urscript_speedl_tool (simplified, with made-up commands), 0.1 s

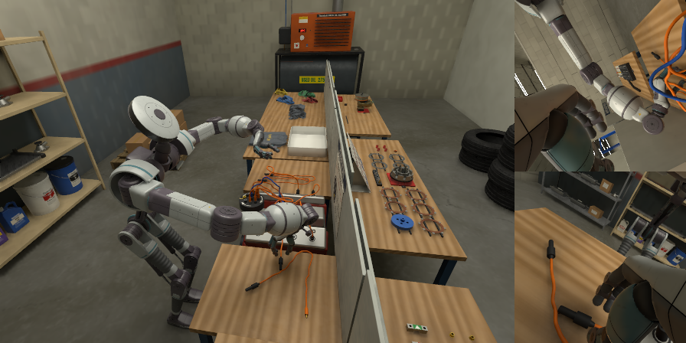R 81 1087 990, -5 99 -10, -100 -4 7, 35, tips 22 30 153, 34 86 155, 9 86 154. L 58 696 1341, 77 15 -62, 63 0 78, 44, tips 21 -26 153, 34 -91 154, 9 -91 154. Base. Camera 1148, -2 52 85, 100 4 0

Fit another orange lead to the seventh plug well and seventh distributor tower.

right: speedl(in_tool([0.023, 0.003, 0.059, 0.00, 0.00, -0.10]), a=5)
right: rq_move(179)
right: set_thumb([0.000, 0.000, 0.000])
right: set_index([0.000, 0.000, 0.000])
right: set_middle([0.000, 0.000, 0.000])
left: speedl(in_tool([0.000, 0.000, 0.000, 0.00, 0.00, 0.00]), a=5)
left: rq_move(160)
left: set_thumb([0.000, 0.000, 0.000])
left: set_index([0.000, 0.000, 0.000])
left: set_middle([0.000, 0.000, 0.000])
set_base([0.000, 0.000, 0.00])
